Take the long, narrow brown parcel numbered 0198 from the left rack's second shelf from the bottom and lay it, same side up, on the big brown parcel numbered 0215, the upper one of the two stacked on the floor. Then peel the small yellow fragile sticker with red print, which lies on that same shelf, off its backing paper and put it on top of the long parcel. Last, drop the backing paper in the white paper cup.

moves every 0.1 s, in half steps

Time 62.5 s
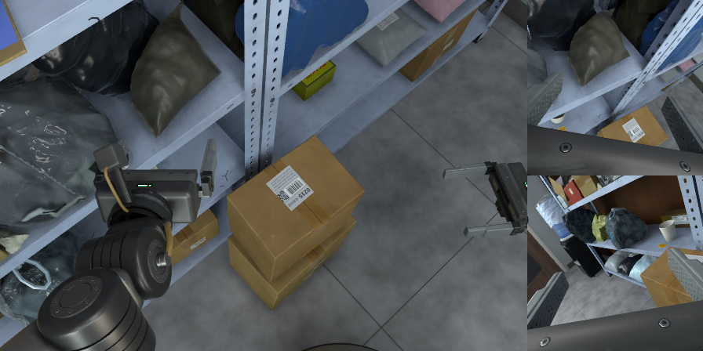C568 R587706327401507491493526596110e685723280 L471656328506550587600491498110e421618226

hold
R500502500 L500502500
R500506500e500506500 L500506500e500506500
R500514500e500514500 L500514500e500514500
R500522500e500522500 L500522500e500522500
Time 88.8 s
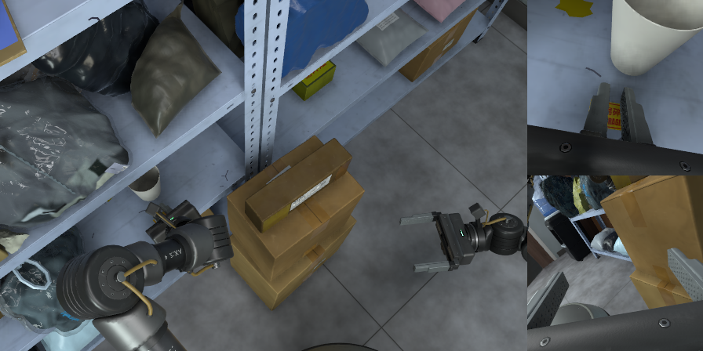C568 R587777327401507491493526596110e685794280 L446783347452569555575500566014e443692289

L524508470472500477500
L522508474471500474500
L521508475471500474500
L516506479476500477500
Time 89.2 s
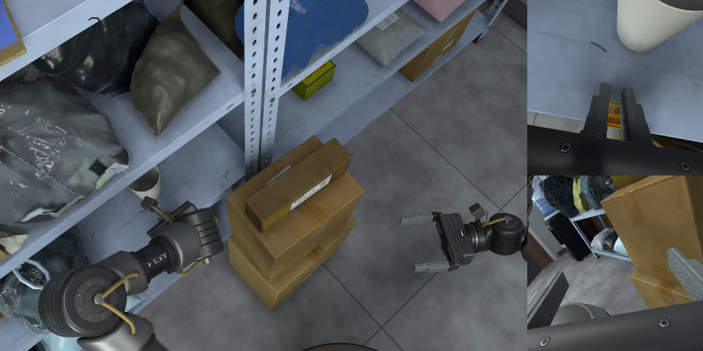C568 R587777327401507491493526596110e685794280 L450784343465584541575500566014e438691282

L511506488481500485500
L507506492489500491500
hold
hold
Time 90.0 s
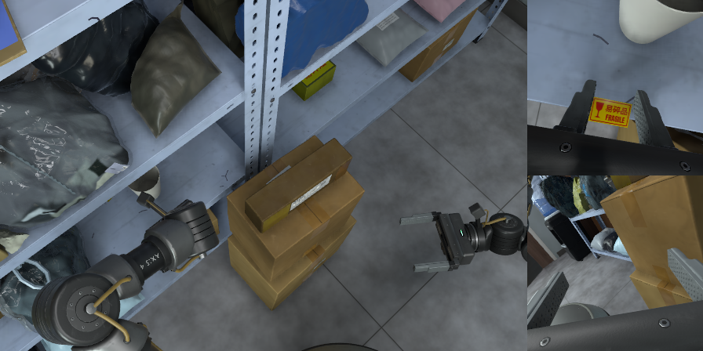C568 R587777327401507491493526596110e685794280 L451782341470588536575499566049e436691279

L513498485
L517500482
L517502482
L514506483
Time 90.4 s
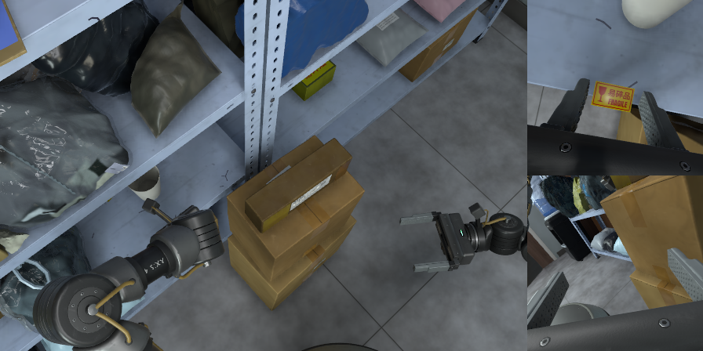C568 R587777327401507491493526596110e685794280 L454782338470588536575499566056e437689278

L510512487
L507516492
L504512498
hold
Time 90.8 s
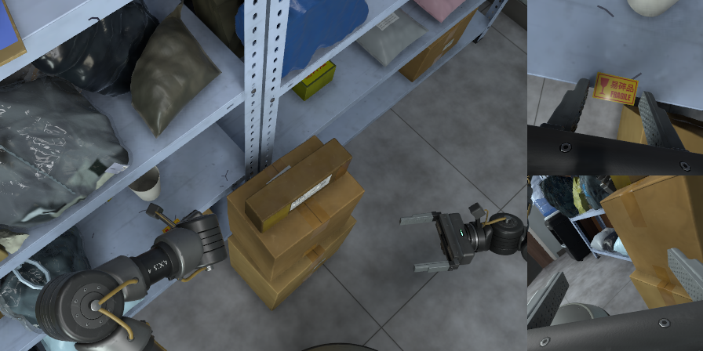C568 R587777327401507491493526596110e685794280 L456785336470588536575499566056e438690280

hold
hold
L500500500500500500495
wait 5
L500500500500500500495
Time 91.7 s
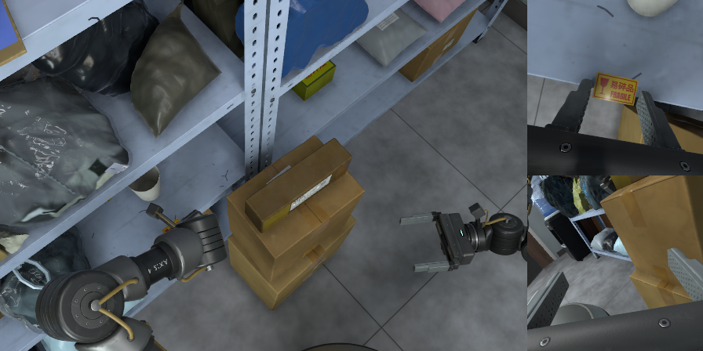C568 R587777327401507491493526596110e685794280 L456785336470588536575499566051e438690280

hold
L500500500500500500495
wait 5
R500500500500500500460 L502486497
R500500500500500500460 L505470496500502500500
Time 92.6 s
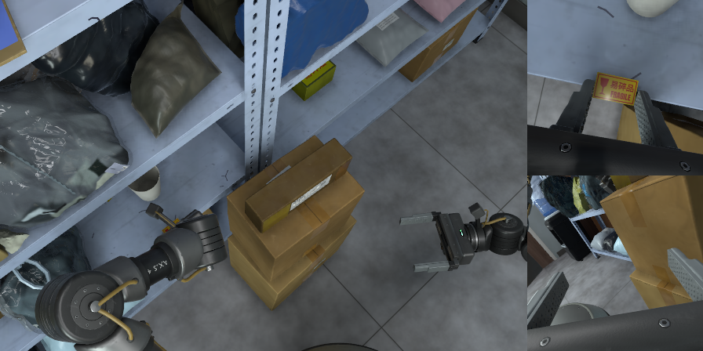C568 R587777327401507491493526596110e685794280 L456783336470588536575499566046e438689279

R501500498500500500460 L516446493502514501500
R501500498500500500460 L528428491504528505500
R500500500500500500460 L540416491507542504500e486474441
R500500500500500500460 L549410491509552505500e478482434
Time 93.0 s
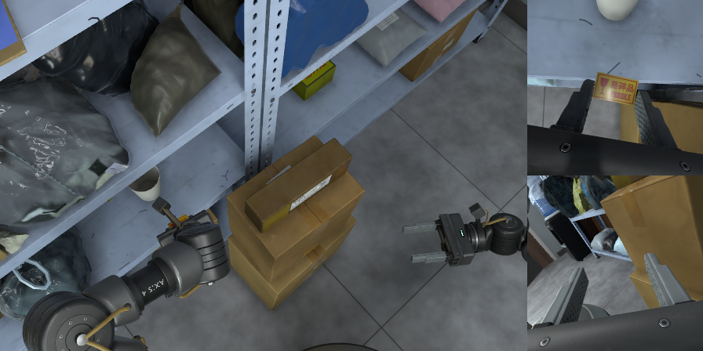C568 R588777327401507491493526596056e685794280 L462768335476586545588499548046e437684270

R498500499500500500460 L552412493510556503500
R498498499498500499473 L556410491511558504500
R493486500493500496500 L559410490514558504500
R484472500487500490500 L558414487515556502500
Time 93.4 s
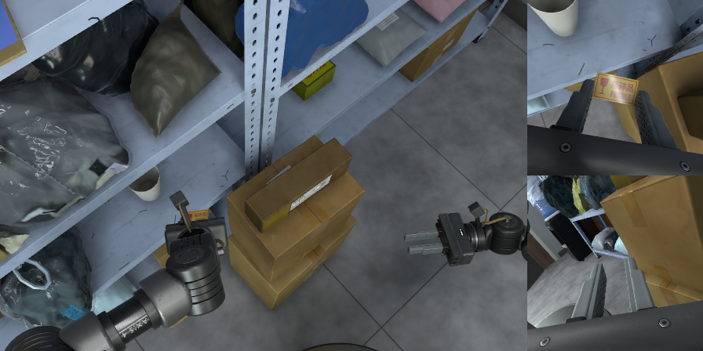C568 R587776327401508490493529596022e685794281 L473751333494581558599500510046e431682257

R468450500475502483500 L563418488517556498500
R456432500465502477500 L568422486518556497500
R449420501457504471500 L571432485521556496500
R446416501455506470500 L577440487522556494500
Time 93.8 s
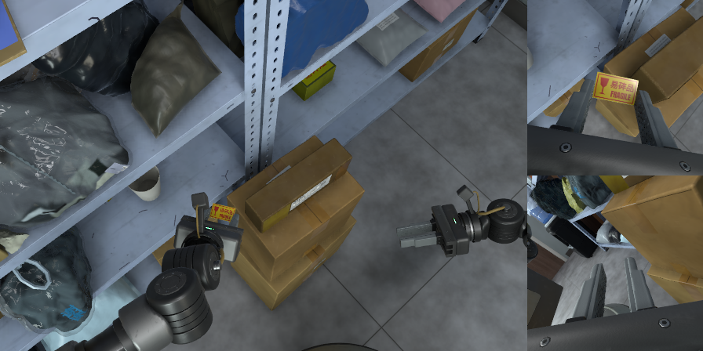C568 R578762327403522488501552585022e679784293 L487736330519573565596500472046e425686247

R446414501456508468500e460388574 L580450489521554491500e469544498
R446414501456510468500e465368565 L587456490520554489500e472544509
R448412502456514468500e464356555 L591462490520554486500
R449412501458516469500e462350543 L594466489519556483500
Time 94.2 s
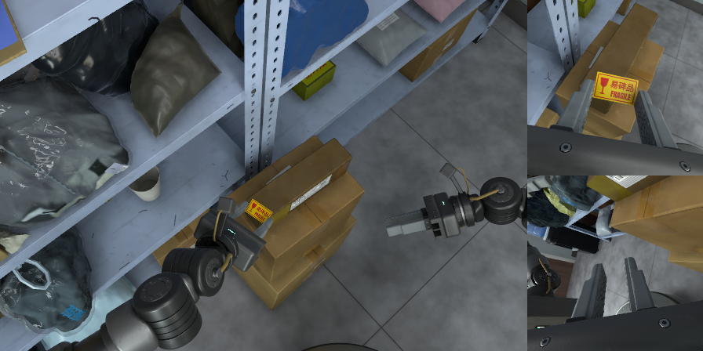C568 R567745327409539486521573565022e671759306 L505727328549561562579500439046e420693248

R449414501460518470500e453350529 L596470490517554482500
R446414501461518468500e449340517 L596474490516554479500e495528541
R448414502461520468500e440340504 L596474490515554478500e503526548
R450414503463522467500e433338489 L594476489513554477500e510524554
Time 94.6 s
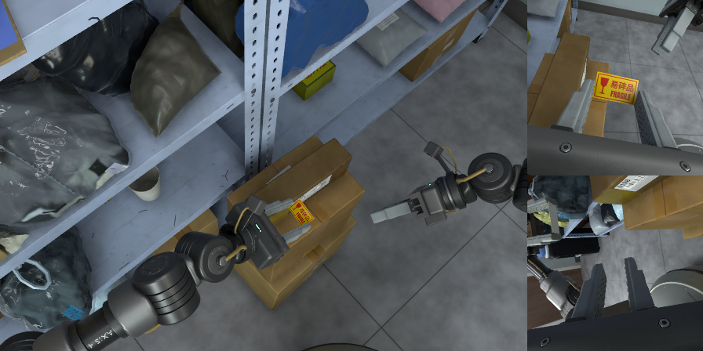C568 R556728327417554484545580540022e661728310 L523721326576547545551500414046e419698256

R451412502467524469500e425340473 L589474489510552478500e515510562
R454418499470524471500e423354462 L580478489509546480500
R465436501476520477500e431388463 L562486492506536482500
R476456502486514485500e448424470 L542492494503524488500
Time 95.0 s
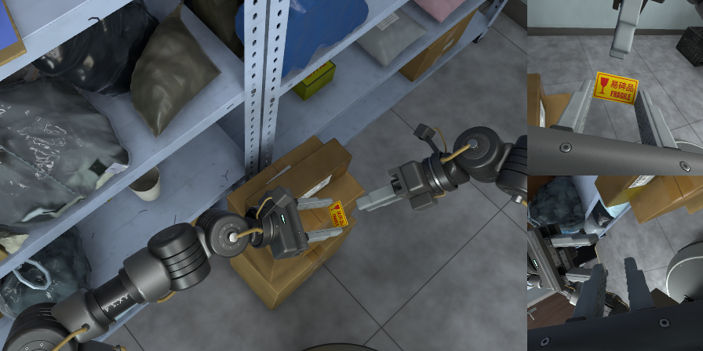C568 R548713328426566484564575517022e646699304 L538717323591535523524501403046e423699267

R487480502493508492500 L520496498500512493500
hold
L502500501
hold
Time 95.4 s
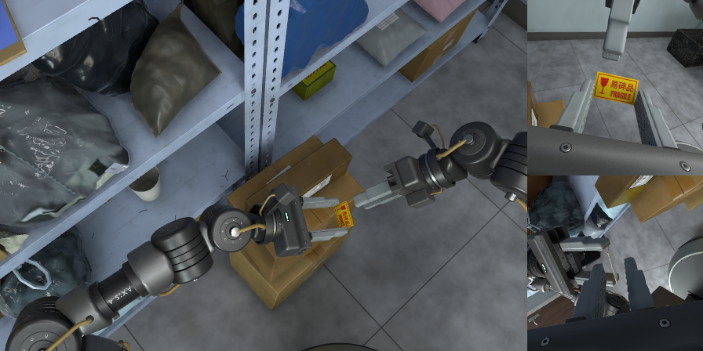C568 R547712328428567485566574514022e642694302 L539717323592533520521500402046e424700270

hold
hold
R490502497
R481508493
R470516492
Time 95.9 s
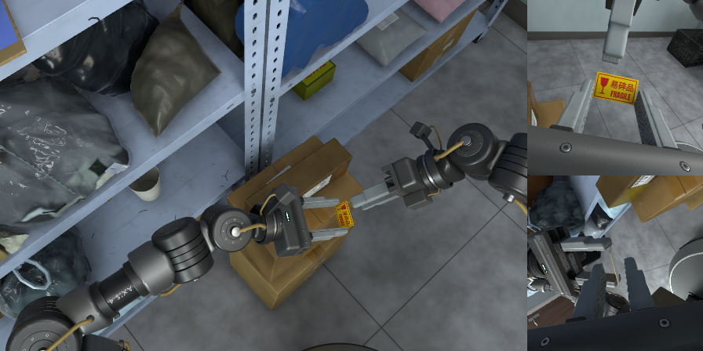C568 R545712327428567485566574514022e641695302 L539717323592533520521500402046e424699270

R469522494
R473520494
R482516494
R490508497
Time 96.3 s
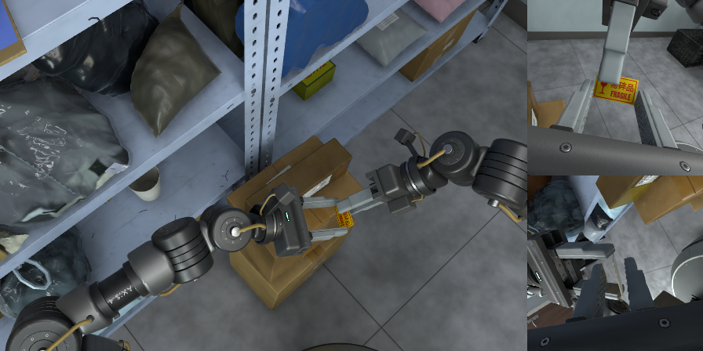C568 R540716326428567485566574514022e638698304 L539717323592533520521500402046e424699270

hold
hold
hold
R500500500500498500478
hold
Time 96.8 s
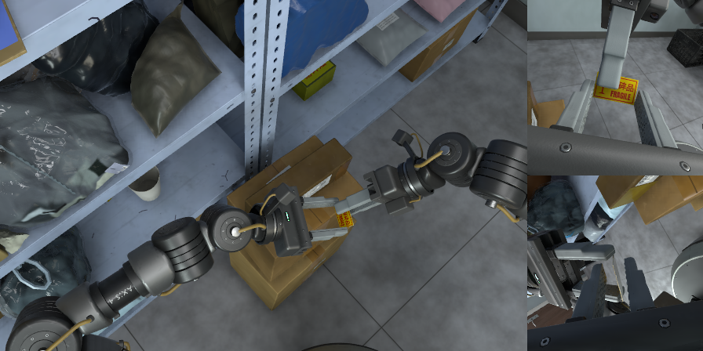C568 R540717326428567484566574514022e638698305 L539717323592533520521500402046e424699270

hold
hold
hold
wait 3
L500500500500500500510
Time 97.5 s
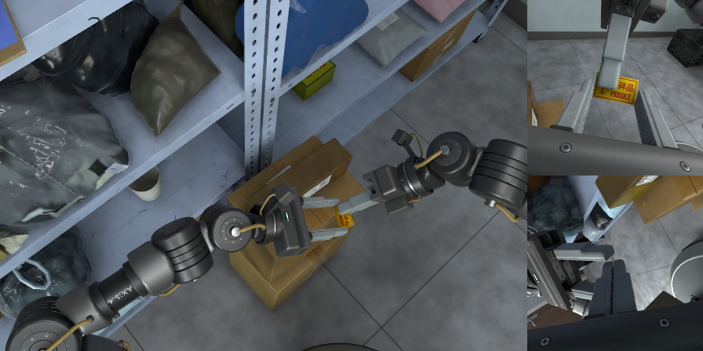C568 R540717326428567484566574514000e638698305 L539717323592533520521500402046e424699270

L500500500500500500507
hold
hold
hold
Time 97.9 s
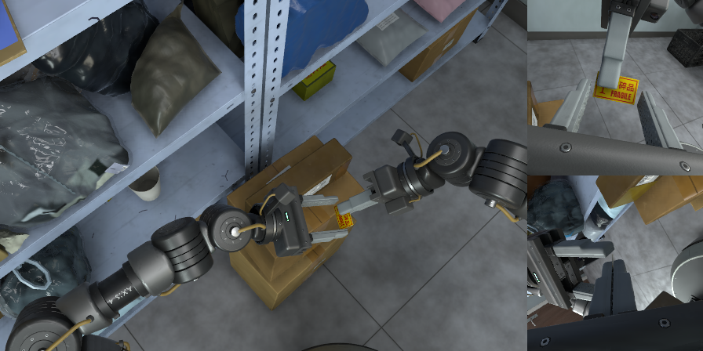C568 R540717326428567484566574515000e638698305 L539717323592533520521500402053e424700270

hold
L497494498
L486484496
L481476493487492502500
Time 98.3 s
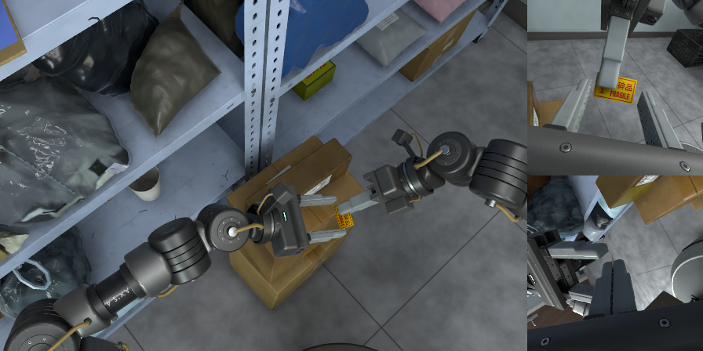C568 R540717326428567484566574514000e638698305 L538715323592534520522499402053e423700269

L482476492466478503500
L491482492444464505500
L500490493433456505500
L505496491425452505500
